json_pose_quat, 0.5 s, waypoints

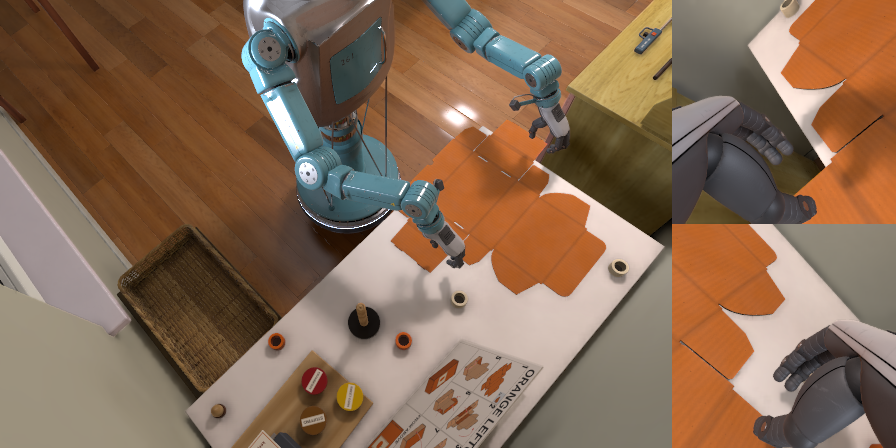R 651 -223 863, -11 0 -99, 99 3 -11, 39, tips 15 20 124, 21 74 126, 4 74 125. L 637 219 864, -13 0 -99, -99 -2 13, 46, tips 15 -17 124, 21 -78 125, 4 -78 125. Base. Camera 863 -659 2021, -37 23 -90, 70 71 -11
{"right": {"position": [0.651, -0.223, 0.863], "rotation": [0.037, -0.697, -0.715, 0.039], "gripper": 0.039, "thumb": [0.015, 0.020, 0.124], "index": [0.021, 0.074, 0.126], "middle": [0.004, 0.074, 0.125]}, "left": {"position": [0.637, 0.219, 0.864], "rotation": [0.047, 0.713, -0.698, -0.045], "gripper": 0.046, "thumb": [0.015, -0.017, 0.124], "index": [0.021, -0.078, 0.125], "middle": [0.004, -0.078, 0.125]}, "base": [0.000, 0.000, 0.000]}

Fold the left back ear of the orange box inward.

{"right": {"position": [0.648, -0.224, 0.814], "rotation": [0.037, -0.700, -0.712, 0.039], "gripper": 0.040, "index": [0.021, 0.074, 0.125], "middle": [0.004, 0.075, 0.125]}, "left": {"position": [0.630, 0.216, 0.816], "rotation": [0.052, 0.713, -0.697, -0.052], "gripper": 0.055, "thumb": [0.015, -0.012, 0.124], "index": [0.021, -0.082, 0.125], "middle": [0.004, -0.082, 0.125]}}
